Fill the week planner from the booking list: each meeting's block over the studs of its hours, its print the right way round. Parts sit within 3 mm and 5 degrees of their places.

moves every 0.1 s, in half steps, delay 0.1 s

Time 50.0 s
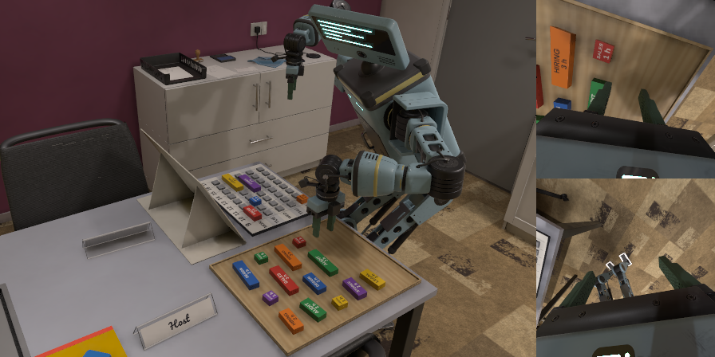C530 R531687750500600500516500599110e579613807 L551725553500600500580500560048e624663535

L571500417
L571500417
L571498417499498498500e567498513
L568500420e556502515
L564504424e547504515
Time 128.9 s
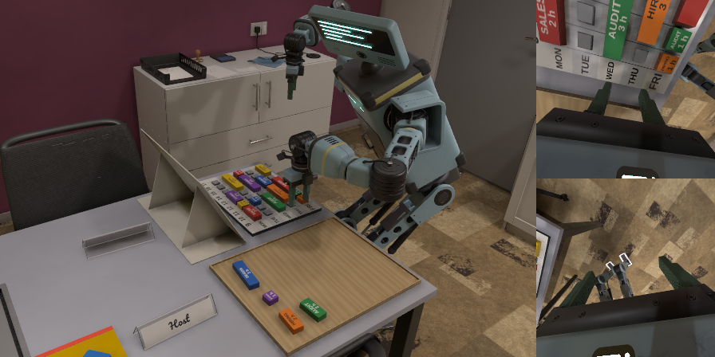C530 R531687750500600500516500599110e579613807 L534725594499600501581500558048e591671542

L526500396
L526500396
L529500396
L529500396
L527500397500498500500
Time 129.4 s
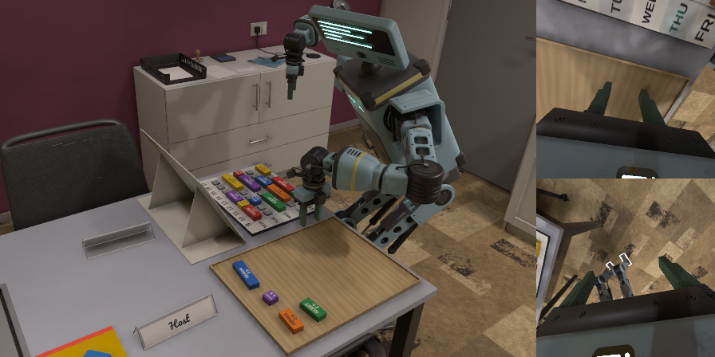C530 R531687750500600500516500599110e579613807 L541725565500600500581500559048e612667536

L527500397
L527500397
L527500394497498500500
L527500394
L527500397
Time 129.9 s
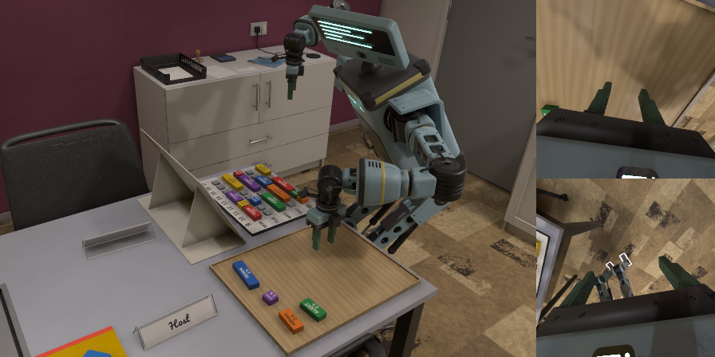C530 R531687750500600500516500599110e579613807 L549725536500600500580500560048e625665535

L527502400500498500500
L527504405
L523510419
L516518439
L510522462
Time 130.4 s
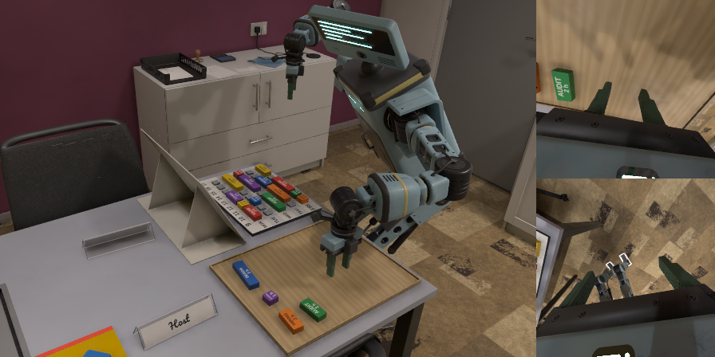C530 R531687750500600500516500599110e579613807 L556726510500600501579500561048e628664535

L504514483
hold
hold
hold
hold
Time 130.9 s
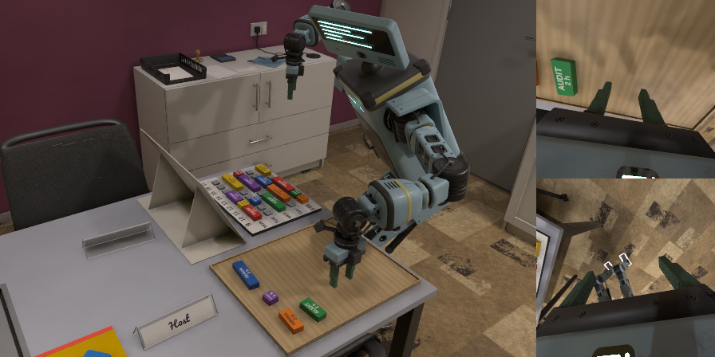C530 R531687750500600500516500599110e579613807 L557729505500600500579500561048e627665535

B502501500
B511507500
B523516500
B534523500
B540527499
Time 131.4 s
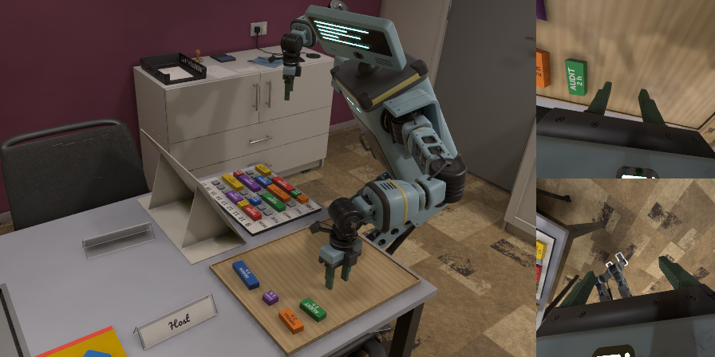C530 R526687745500600500516500599110e575613803 L552729500500600500579501561048e623665531

B539526499
B533522500
B522515500
hold
hold
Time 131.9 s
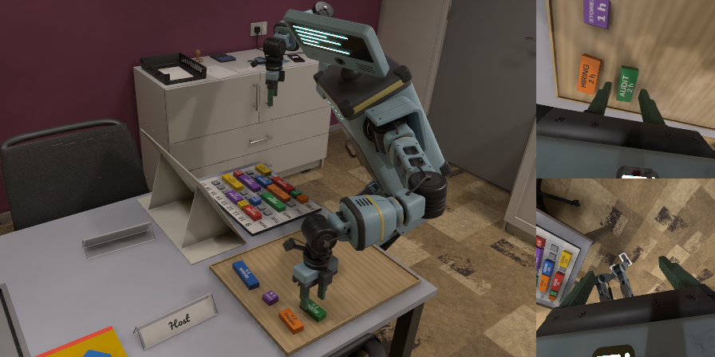C530 R510687729500600500516500599110e559613787 L535730484500600500579500561048e607665515

hold
hold
hold
hold
hold
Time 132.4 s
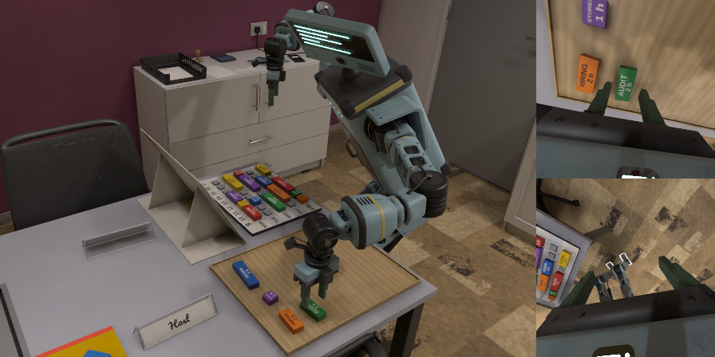C530 R511687730500600500516500599110e559613787 L536729485500600500579500561048e607665515

hold
hold
hold
L500518497500496500500
L500536497500492500500
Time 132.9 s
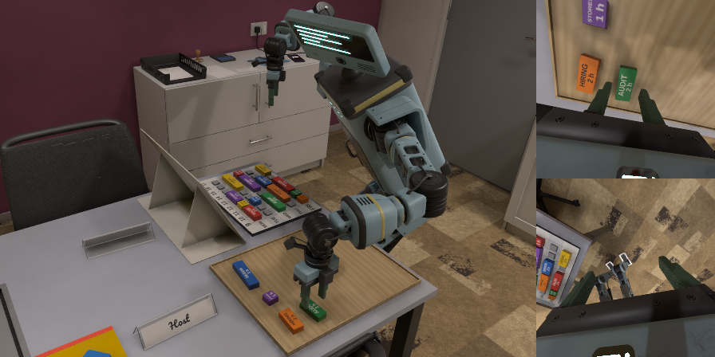C530 R511687730500600500516500599110e559613787 L537731485500600500579500562048e607665515

L499538498500494500500
L499530498
L500516500
hold
hold
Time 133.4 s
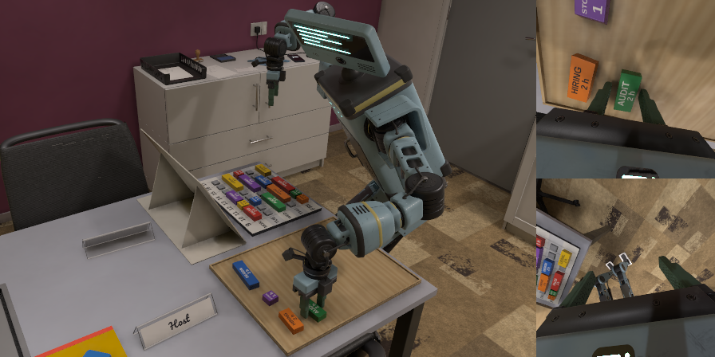C530 R511687730500600500516500599110e559613787 L536737485500600500577500564048e605666515

L502500499500500500472
hold
L500500500
hold
L500496500
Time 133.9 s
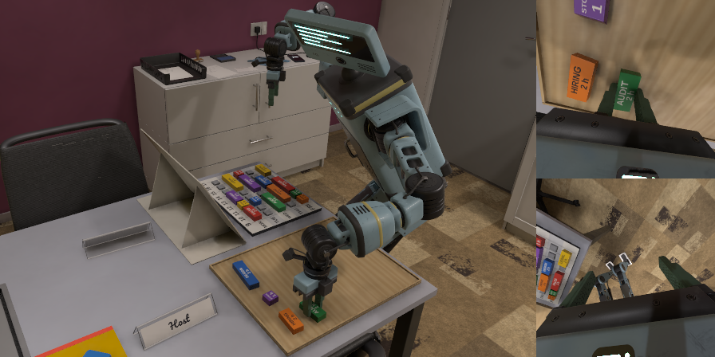C530 R511687730500600500516500599110e559613787 L536737484500600500577500564030e605666515

L500480500
L498462504
L493452519
L484450540
L476464566
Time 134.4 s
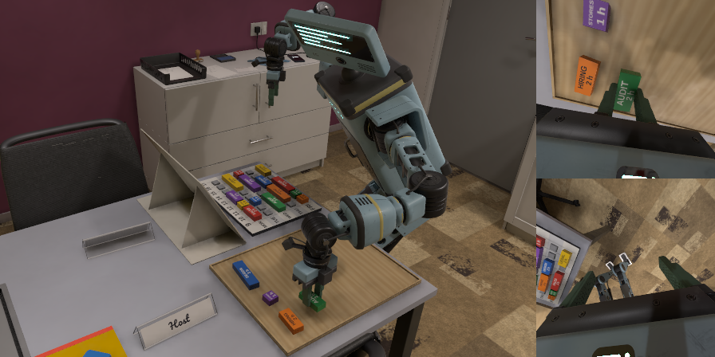C530 R511687730500600500516500599110e559613787 L535729488500600500577500564030e607665515

L468482589500502500500
L463494598
L463498601502502499500
L465502602502502499500
L465502600
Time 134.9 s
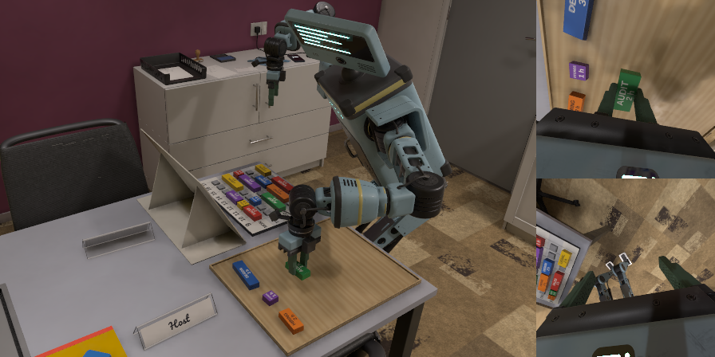C530 R511687730500600500516500599110e559613787 L526725513500600500578500563030e604665515

L465500600501502502500e459510501
L463500601501504502500e450510504
L463498601e440512507
L463500601502502499500
L465500600
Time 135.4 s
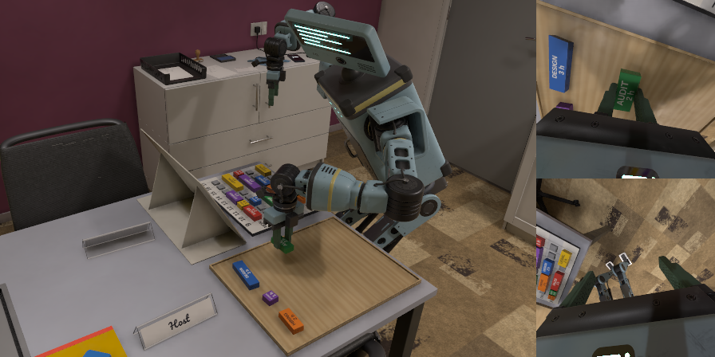C530 R511687730500600500516500599110e559613787 L517725540500600500579500561030e592669516

L465500600500502500500
L465500600
L463500601501502502500
L465500602e420512536
L465500602500502500500e416508541
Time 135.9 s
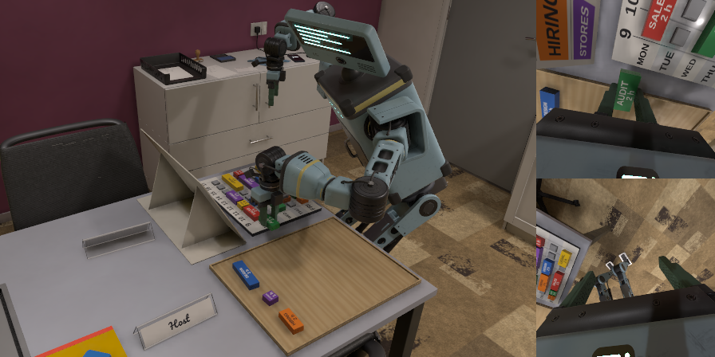C530 R511687730500600500516500599110e559613787 L507725568500600500580500560030e572675522

L463500601
L465500600500502500500
L465500600
L465502600501502502500
L465500600e431504570
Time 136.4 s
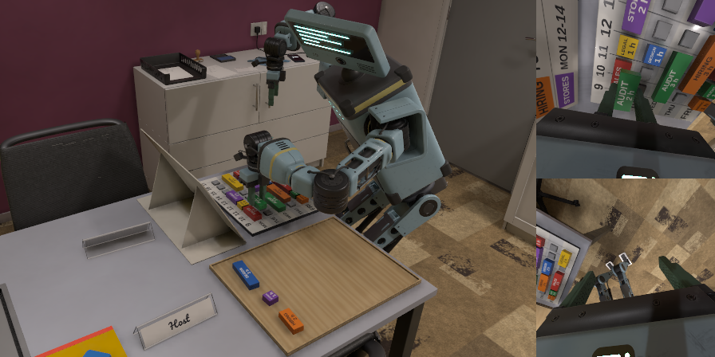C530 R511687730500600500516500599110e559613787 L497725596500600500581500559030e549678536

L466500598500502500500e435500575
L470504590500502500500e445504571
L473512579501502502500e457506564
L481516554501502502500
L488520532
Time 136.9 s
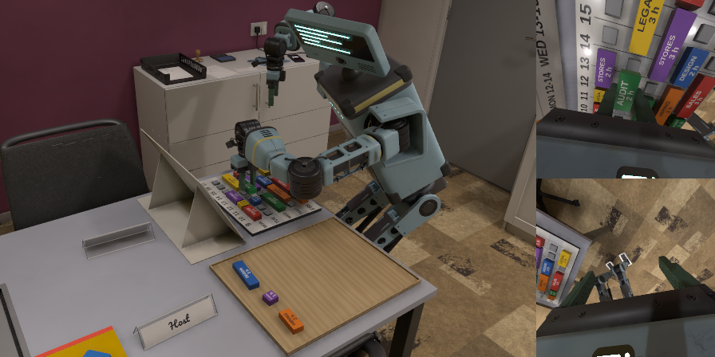C530 R511687730500600500516500599110e559613787 L488727621500600500582500557030e532680558

L495514512
L500504503
L500500500
hold
L500502500
L503512500
L503524500
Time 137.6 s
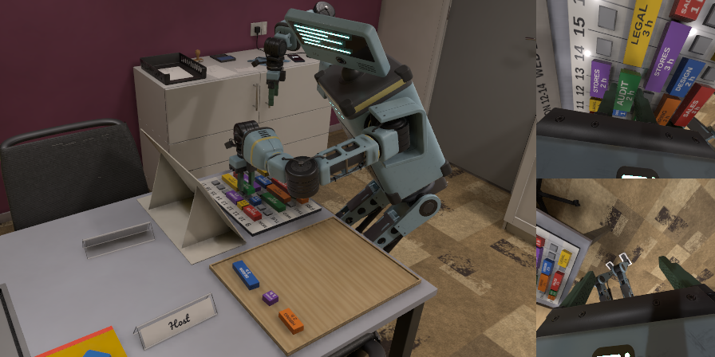C530 R511687730500600500516500599110e559613787 L488729623500600500582500557030e531681559

L502524499
L500520500
L500516500
L500516500
L500510500
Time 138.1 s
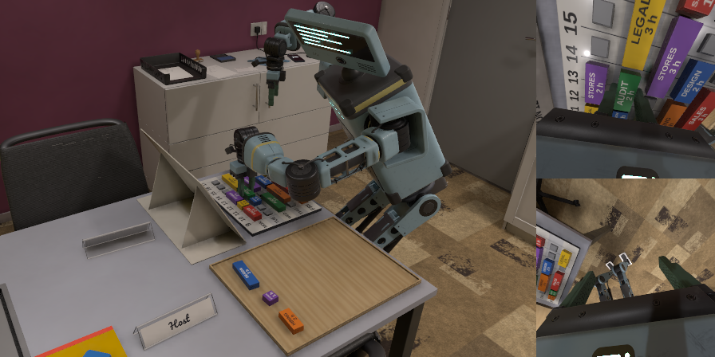C530 R511687730500600500516500599110e559613787 L488735623500600500582500557030e532684559

hold
hold
L500504500500500500510
L500504500500500500507
hold
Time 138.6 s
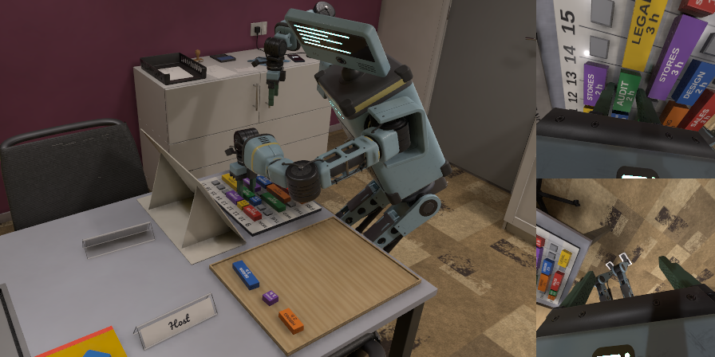C530 R511687730500600500516500599110e559613787 L488736623500600500582500557037e532685560

hold
L500488500
L500470500
L508458488
L521454466500502500500
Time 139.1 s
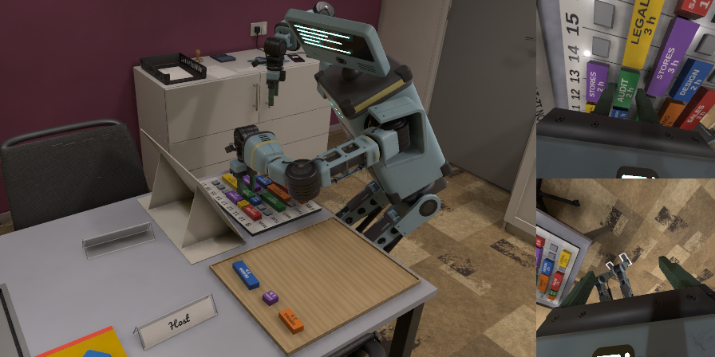C530 R511687730500600500516500599110e559613787 L488732623500600500582500557037e532683559

L534464441500502500511
L547482420500502500500
L552494407500504500500e564488418
L553498403
L551500403500502497500
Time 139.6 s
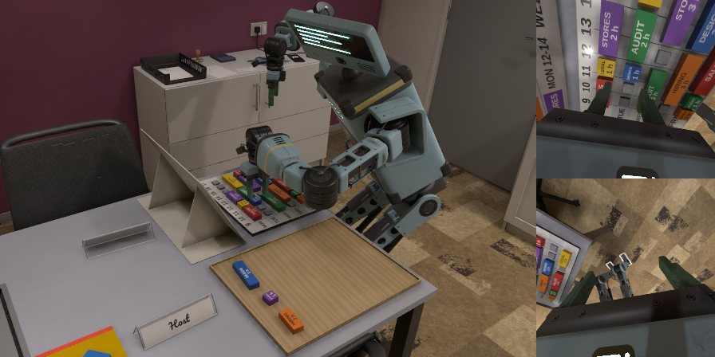C530 R511687730500600500516500599110e559613787 L501725600499600500584501555048e547679538

L548500400500502497500
L544500398499502498500
L538500398500504500500
L530502394
L520500392499502498500e578474464
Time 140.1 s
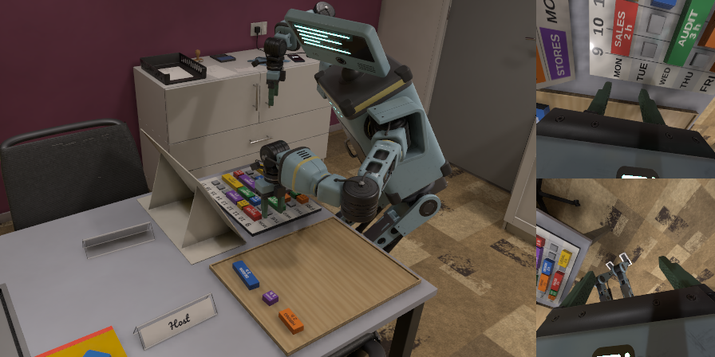C530 R511687730500600500516500599110e559613787 L512726572500600500585500552048e571675522

L507500393499502498500
L495500390500502500500
L484500390500502500500
L471500393
L456502401497504500500
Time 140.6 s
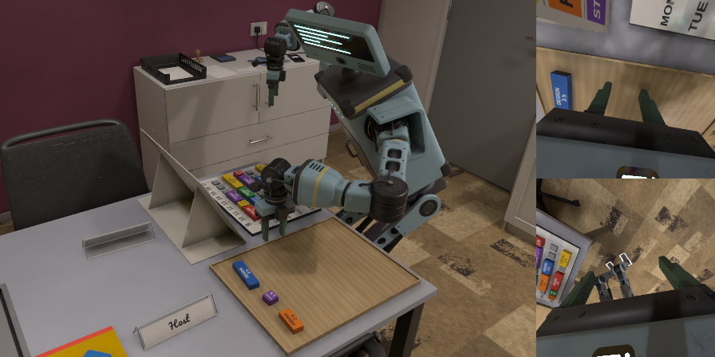C530 R511687730500600500516500599110e559613787 L511725545500600501586500551048e583672518

L445502407
L439502415500502500500
L436504423500502500500e449500518
L443512441498502501500
L456520459
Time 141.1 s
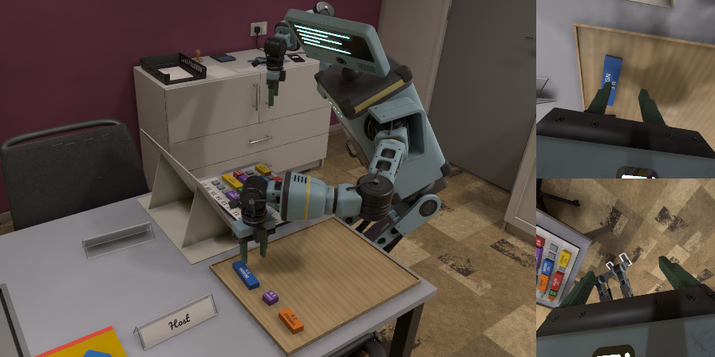C530 R511687730500600500516500599110e559613787 L494727520500600501587499548048e571672522

L472522477497502500500
hold
L497502500498500501500
hold
L498500501
